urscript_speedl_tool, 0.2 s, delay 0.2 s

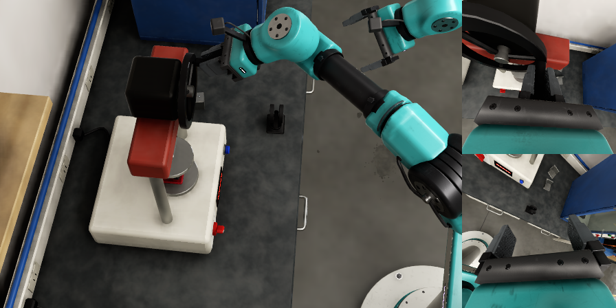R 253 1034 857, -71 69 11, -37 -51 78, 94. L -65 995 780, -83 56 9, 11 1 99, 18. Camera 1381, -2 87 50, 100 2 0

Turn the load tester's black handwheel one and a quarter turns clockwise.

speedl(in_tool([-0.001, 0.001, -0.001, 0.00, 0.00, 0.00]), a=5) # right
rq_move(0) # right
speedl(in_tool([-0.097, -0.075, 0.063, 0.00, 0.00, 0.00]), a=5) # left
rq_move(255) # left
